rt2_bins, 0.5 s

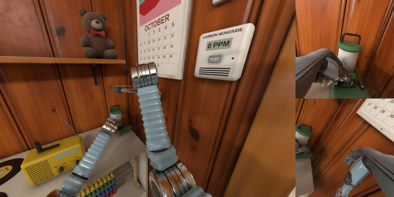R 571 84 278, 0 0 -100, 100 0 0, 108, tips 16 23 126, 25 155 127, 7 155 127, -11 156 122, -28 156 103. L 733 326 77, 63 -41 -66, -55 -84 0, 0, tips 17 -77 127, 17 -101 127, 7 -72 69, -10 -65 58, -22 -62 50. Camera 138 15 491, 93 15 -32, 16 -99 0

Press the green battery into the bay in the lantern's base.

0 128 128 128 128 128 128 0 128 128 128 128 128 128 128 128 128 128 128 128 128 128 128 129 127 118 128 128 126 254 129 129 128 128 127 128 128 128 128 128 128 128 128 128 128
